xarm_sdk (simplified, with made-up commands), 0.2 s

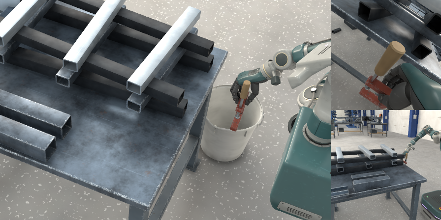R 287 -446 606, -2 16 -99, 99 10 0, 18, tips 16 30 124, 21 63 125, 4 62 125, -12 61 122, -26 60 110. Camera 158 906 1923, 20 -66 -73, -92 -37 9
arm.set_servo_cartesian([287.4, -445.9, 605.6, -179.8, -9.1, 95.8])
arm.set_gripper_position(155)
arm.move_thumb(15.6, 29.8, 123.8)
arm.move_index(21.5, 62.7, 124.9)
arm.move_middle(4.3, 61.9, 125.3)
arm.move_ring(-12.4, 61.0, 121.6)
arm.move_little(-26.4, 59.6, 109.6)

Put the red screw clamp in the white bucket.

arm.set_servo_cartesian([287.5, -445.7, 589.8, -179.8, -9.0, 95.9])
arm.set_gripper_position(21)
arm.move_thumb(14.1, 70.0, 103.7)
arm.move_index(19.9, 41.3, 115.5)
arm.move_middle(4.2, 48.0, 119.1)
arm.move_ring(-11.7, 54.5, 119.1)
arm.move_little(-25.3, 57.5, 109.1)
